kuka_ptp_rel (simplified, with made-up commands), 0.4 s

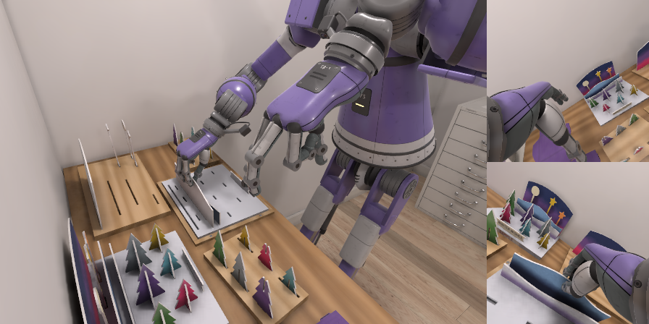R joints 31 45 -43 119 8 -66 55, 448 -173 890, 15 1 -99, 99 3 15, 0, tips 14 40 124, 24 54 125, 7 53 125, -10 42 56. L joints 118 63 -95 125 65 -75 66, 462 202 1136, 0 0 -100, -100 0 0, 96, tips 15 12 123, 23 -106 124, 6 -106 125, -10 -41 66. Torso joints 507. Base. Camera 688 436 1337, -47 -71 -52, -84 54 3

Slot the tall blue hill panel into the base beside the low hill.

R: PTP_REL {A1 0.72, A2 0.61, A3 0.64, A4 1.48, A5 1.43, A6 -1.53, A7 -0.44}
R: GRIP(6.4)
R: SET_thumb({thumb_x -0.6, thumb_y -8.0, thumb_z 1.3})
R: SET_index({index_x 0.6, index_y 6.6, index_z 0.8})
R: SET_middle({middle_x 0.4, middle_y 6.6, middle_z 1.0})
L: PTP_REL {A1 -0.02, A2 0.06, A3 -0.01, A4 0.03, A5 -0.01, A6 0.03, A7 -0.02}
